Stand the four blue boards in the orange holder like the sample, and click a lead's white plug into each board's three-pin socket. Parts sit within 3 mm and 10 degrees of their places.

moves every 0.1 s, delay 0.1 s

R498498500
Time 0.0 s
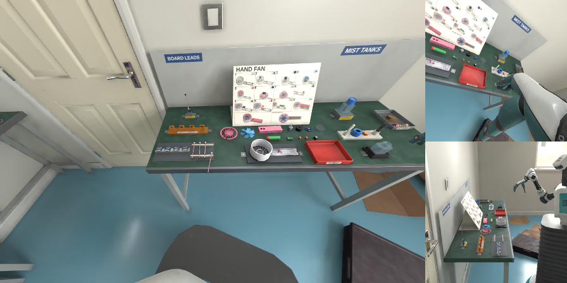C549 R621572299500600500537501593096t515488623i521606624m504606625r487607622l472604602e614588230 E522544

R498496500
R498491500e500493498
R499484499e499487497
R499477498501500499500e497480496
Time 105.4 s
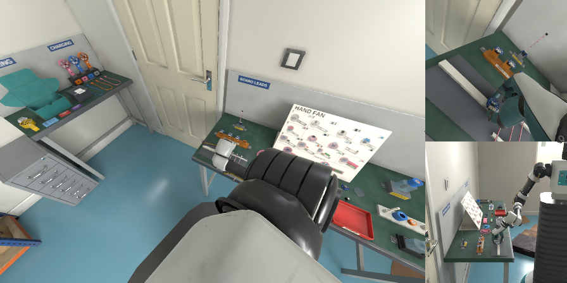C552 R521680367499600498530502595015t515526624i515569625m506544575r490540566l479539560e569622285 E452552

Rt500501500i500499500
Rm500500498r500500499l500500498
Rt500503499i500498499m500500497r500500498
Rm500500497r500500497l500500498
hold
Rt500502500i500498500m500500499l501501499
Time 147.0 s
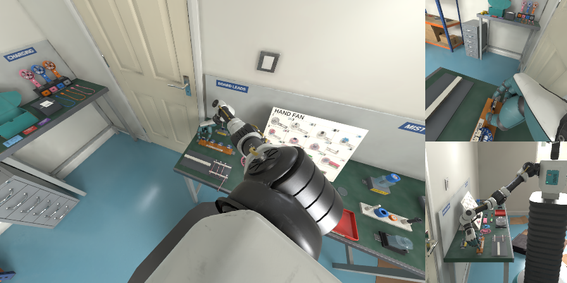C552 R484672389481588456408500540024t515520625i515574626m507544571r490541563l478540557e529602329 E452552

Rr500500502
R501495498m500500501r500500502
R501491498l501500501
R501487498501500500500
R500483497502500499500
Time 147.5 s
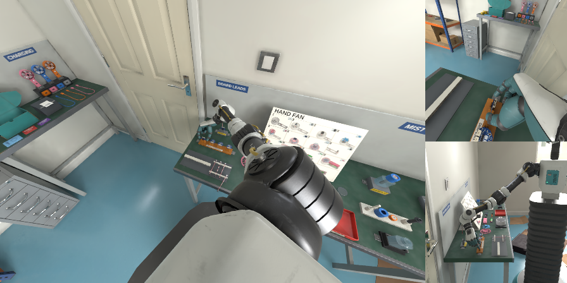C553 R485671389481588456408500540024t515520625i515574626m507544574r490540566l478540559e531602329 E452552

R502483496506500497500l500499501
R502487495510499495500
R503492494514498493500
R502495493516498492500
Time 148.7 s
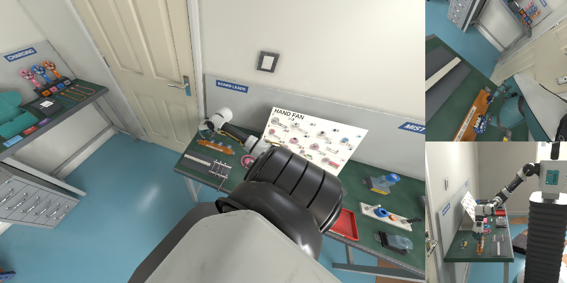C552 R489665386508599512409503540024t515520625i515574626m507544574r490540566l478539560e557613307 E452552

R504500493519502494500
R505501493519502493500
R505502493518502493500
R505503494518502493500
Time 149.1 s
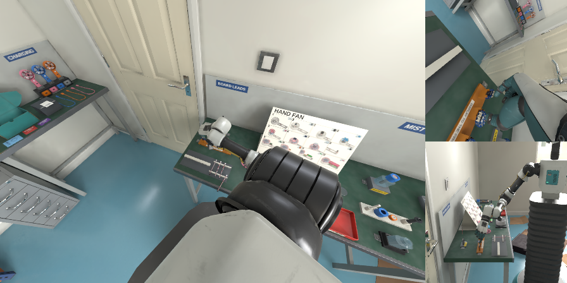C552 R492665384516593534410500543024t515520625i515574626m507544574r490540566l478539560e558617299 E452552

R505504494518502493500
R505504494519501492500
R505504494518500492500
R505505494518500491500
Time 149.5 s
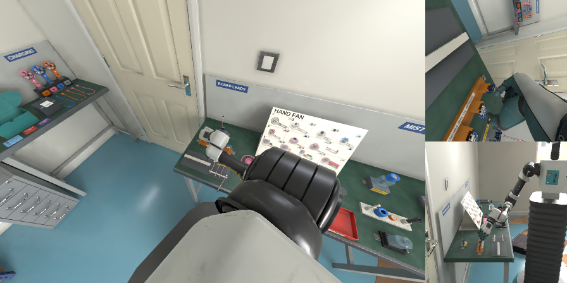C552 R494667383527577557411498545024t515520625i515574626m507544574r490540566l478539560e555624285 E452552

R505505495518499491500
R504506495518498491500
R504506495516497491500
R504507496514497491500
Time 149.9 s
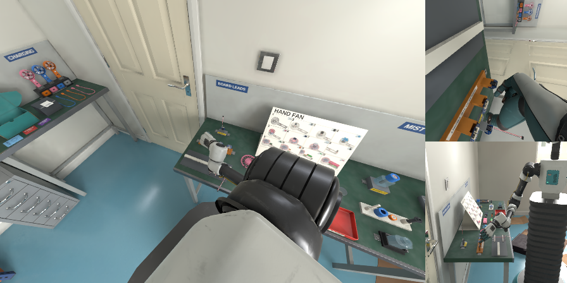C552 R497668382534560572410498544024t515520625i515574626m507544574r490540566l478539560e554626279 E452552

R503506498510498493500
R502506500506499496500
R501505502
R500503503
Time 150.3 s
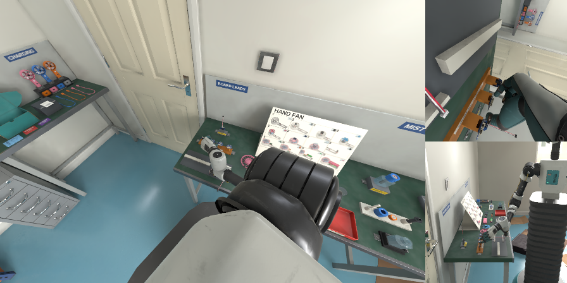C552 R498671381537545581409500541024t515520625i515574626m507544574r490540566l478539560e554626278 E452552

R499501502
hold
hold
hold
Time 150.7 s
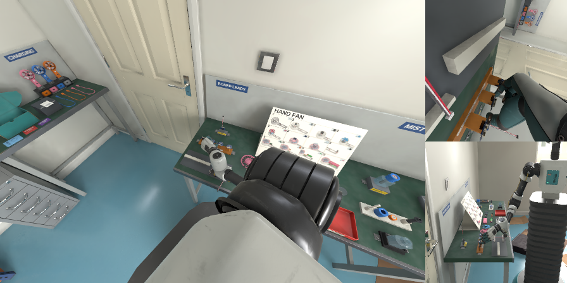C552 R499672382537545581409500541024t515521624i515574626m507544574r490540566l478539560e554626278 E452552

hold
Rt501500500
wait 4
R499499501
hold
hold
hold
R499499499
Rt502499500
hold
R499499499
Rt500499500
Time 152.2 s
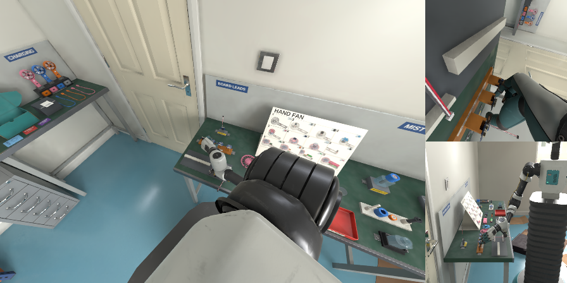C552 R498672382537545581409500541023t516521624i515574626m507544574r490540566l478539560e554626278 E452552

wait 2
Rt500504500i500494500
hold
Rt500505500i500498499
Rt499502500i500494499r500500499l500500499
Rm500500498r500500498l501501498
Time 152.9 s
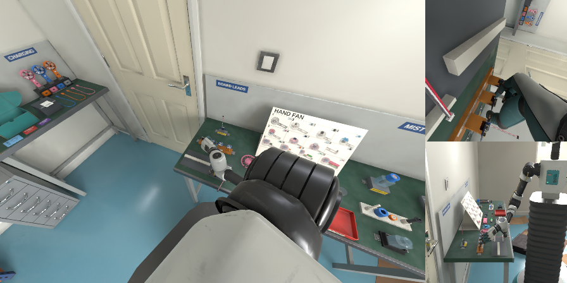C552 R498673382536545581409500541019t516525624i515572626m507544574r490540566l478539560e554626278 E452552

Rt500501499i501493499m500500497r500500497l501500497
Ri501494499m500500497r500500497l500500498
Rm500500498r500501498l500500498
Rr500501498
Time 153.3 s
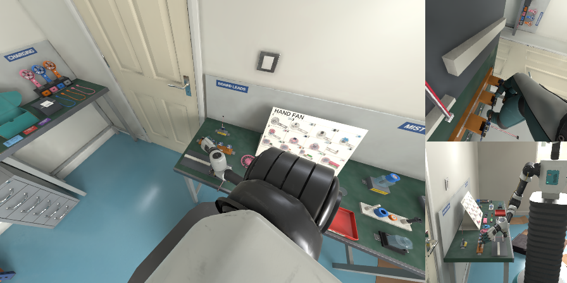C552 R498672382536545581409500541017t515526624i515571626m507544571r490540563l479539557e554626278 E452552

Rm500500499
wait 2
R500498499
R500497499
R500495499
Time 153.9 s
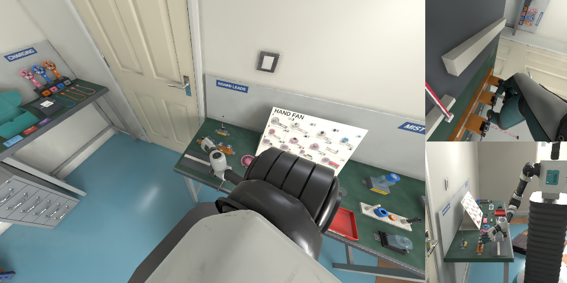C552 R498672382536545581409500541017t515526624i515571626m507544570r490541562l479539556e554626278 E452552

R500494499
R499495499
R498495500t500503500
Rt500503500
